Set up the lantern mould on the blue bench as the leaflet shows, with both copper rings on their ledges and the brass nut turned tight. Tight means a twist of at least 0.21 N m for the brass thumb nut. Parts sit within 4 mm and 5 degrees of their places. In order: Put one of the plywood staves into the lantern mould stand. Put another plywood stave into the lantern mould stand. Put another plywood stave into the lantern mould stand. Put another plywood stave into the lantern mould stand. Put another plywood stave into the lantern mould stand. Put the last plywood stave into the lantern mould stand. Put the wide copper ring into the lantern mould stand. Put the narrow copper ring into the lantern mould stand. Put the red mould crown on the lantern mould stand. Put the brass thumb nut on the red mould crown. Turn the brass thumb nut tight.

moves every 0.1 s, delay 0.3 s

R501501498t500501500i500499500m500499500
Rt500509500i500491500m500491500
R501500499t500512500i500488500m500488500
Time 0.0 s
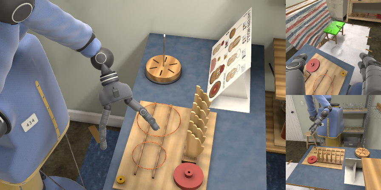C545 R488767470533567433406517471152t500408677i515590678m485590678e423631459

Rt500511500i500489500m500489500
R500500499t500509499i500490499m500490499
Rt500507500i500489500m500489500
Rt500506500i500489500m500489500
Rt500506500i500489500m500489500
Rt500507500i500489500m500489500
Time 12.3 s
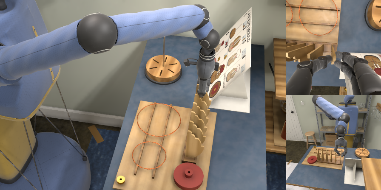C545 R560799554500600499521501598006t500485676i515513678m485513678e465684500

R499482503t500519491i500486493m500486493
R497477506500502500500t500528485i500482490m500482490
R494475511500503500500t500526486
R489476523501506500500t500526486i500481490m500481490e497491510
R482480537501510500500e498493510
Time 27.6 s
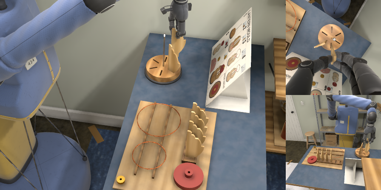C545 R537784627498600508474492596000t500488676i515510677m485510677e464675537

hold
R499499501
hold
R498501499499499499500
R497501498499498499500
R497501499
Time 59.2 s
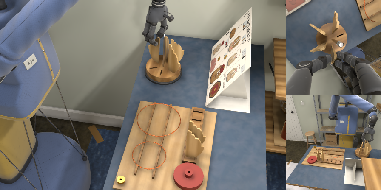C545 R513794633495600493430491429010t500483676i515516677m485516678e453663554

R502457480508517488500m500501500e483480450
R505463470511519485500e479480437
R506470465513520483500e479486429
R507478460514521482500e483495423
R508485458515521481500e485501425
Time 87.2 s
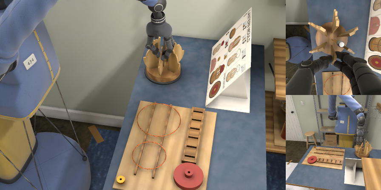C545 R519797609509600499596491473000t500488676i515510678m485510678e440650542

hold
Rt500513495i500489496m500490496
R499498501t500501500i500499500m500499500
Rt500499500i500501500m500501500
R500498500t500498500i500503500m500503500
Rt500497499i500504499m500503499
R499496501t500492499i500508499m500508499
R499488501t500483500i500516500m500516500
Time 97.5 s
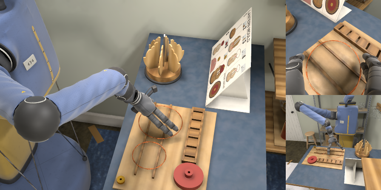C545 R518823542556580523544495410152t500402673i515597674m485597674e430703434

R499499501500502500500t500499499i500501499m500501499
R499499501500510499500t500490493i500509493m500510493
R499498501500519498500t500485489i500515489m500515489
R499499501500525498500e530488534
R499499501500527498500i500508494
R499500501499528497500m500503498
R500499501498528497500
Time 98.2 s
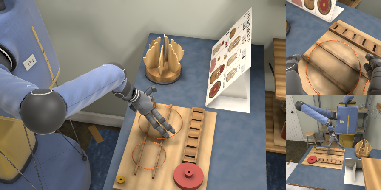C545 R518823541560579513527496404152t500391666i515606667m485607667e434700438

R500498501498528497500e539473576
R500497500497528497500
R500498500497529497500
R501499500497530497500
R501499500496532497500
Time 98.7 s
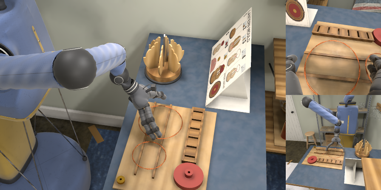C545 R518823540563576484479497402152t500387662i515611664m485612664e452689467

R501499501496534498500e524501571
R501499502496532498500e519503563
R500499502497523498500e510498552
R500499501497514499500e503493540
R500498500498507500500e498491528
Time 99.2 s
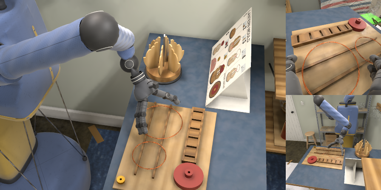C545 R518824539547573450431496428152t500387662i515611664m485612664e466685503

R499499501e497492518
R499499501500501500500e496492514
Re497494510
hold
hold
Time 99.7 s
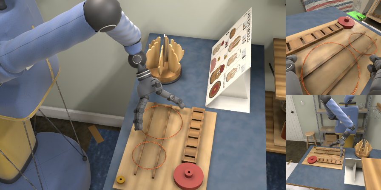C545 R518824539538571440419495442152t500387662i515611664m485612664e468681522

hold
R500499502
R501501503e501500506
R501503503e500499510
R500504503e500498511
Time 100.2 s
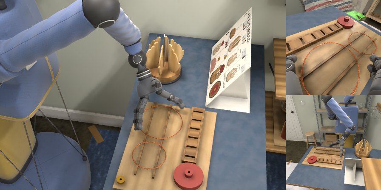C545 R518824539538571440418495442152t500387662i515611664m485612664e467679525

R500505501e499498511
R500505501e500499509
R499505501e502503504
R499504501e504505500
R499505501e505506499
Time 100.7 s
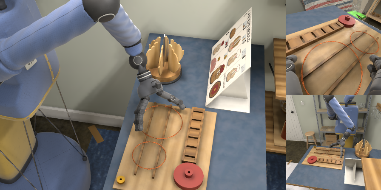C545 R519826539538571440418495442152t500387662i515611664m485612664e466678530

R499505501e504506500
R499505501
R499504501
R500504501
R500503501
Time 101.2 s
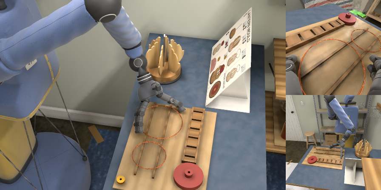C545 R518830539538571440418495442152t500387662i515611664m485612664e467679532

hold
R499498501
hold
hold
hold
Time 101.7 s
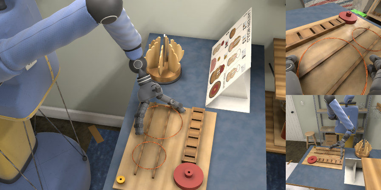C545 R519831539538571441418496442152t500386662i515611664m485612664e468681532

hold
hold
R499496501
R499494501
R499494502
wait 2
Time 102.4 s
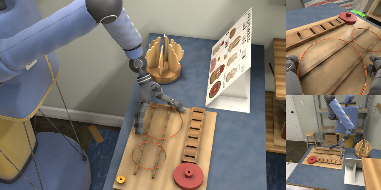C545 R518830539538571440418495442152t500387662i515611664m485612664e468680532

hold
Rt500509507i500492507m500492506
Rt500512509i500488509m500488509
Rt500512509i500488509m500488509
Rt500502501i500498501m500498501
Rt500503501i500498501m500497501
Rt500505502i500497501m500495502
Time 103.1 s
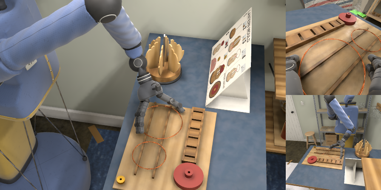C545 R518830539538571440418495442152t500393667i515606668m485606668e467680532

Rt500507504m500494503
Rt500505503
Ri500498501m500494503
Rt500505503i500498501m500493504
hold
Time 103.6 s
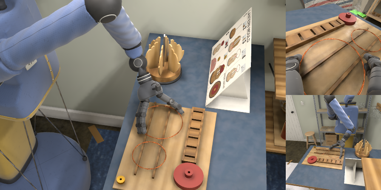C545 R518830539538571440418495442152t500398670i515598673m485603670e467680532

Ri500498501m500492504
Rt500506503i500498501m500491504
R500499500
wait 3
R499497501
R499495501
R499490501
R499485501m500490505
R499485501
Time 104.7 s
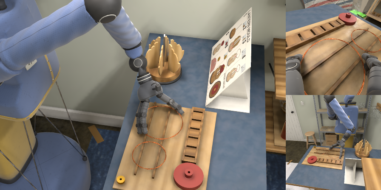C545 R519829539538571440418495442152t500398671i515595674m485603670e467679532

R499488501
R499493501
hold
hold
hold
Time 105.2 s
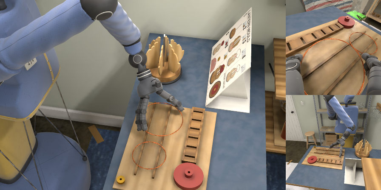C545 R518824539538571440418495442152t500398671i515595674m485603670e464676530

hold
R499498502
hold
Rt500505502
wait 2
R499492501
R499484502500499500500
R499476503500497500500
R499470505500496500500e483479493
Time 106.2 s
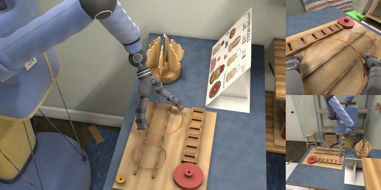C545 R518823539538571440418495442152t500398670i515595674m485603671e464675530

R499463509500494500500e478474493
R500458515500492500500e475472494
R500457522500490500500e475473495
R501459528500489500500e476476497
R501462532500488500500e478479500
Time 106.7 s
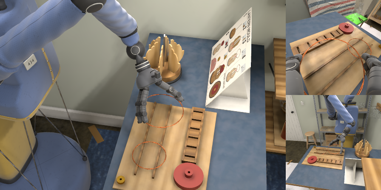C545 R518811541541571443422495438152t500398670i515595674m485603671e456665528

R501465536500488500500e480482502
R501468539500487500500e482485503
R502471541500487500500e484487504
R502473542500487500500e487489504
R502475543501486500500e489491504
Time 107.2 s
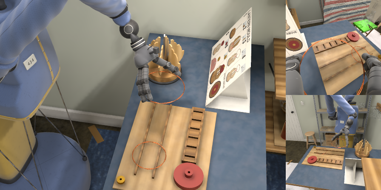C545 R519790556552571452436495423152t500398670i515595674m485603671e443652527

R501478545501486500500
R501480545501486499500
R502481546500486499500
R502483547500486500500e496497506
R502487548501486500500e498499508
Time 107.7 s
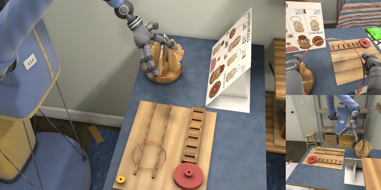C545 R520777578562571466456495410152t500398670i515595674m485602671e435646531

R502492548501487500500
R503498547501487499500
R503506545500488500500
R502516539500489500500
R501524532501490500500e517514512
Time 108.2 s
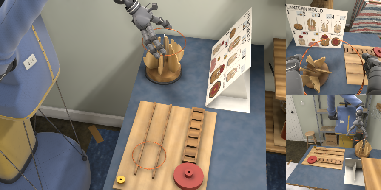C545 R522770603568571482479495402152t500398670i515595674m485602671e433644536

R500535523501490499500e520517509
R500541516501490499500e524521505
R499542509501492500500
R499538503501495500500
R498527500500497500500
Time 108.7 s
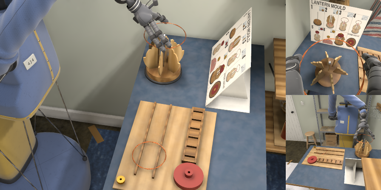C545 R523780621570571495498495400152t500398670i515595674m485602671e441650544

R498516500
R498507500
R499503501
hold
hold
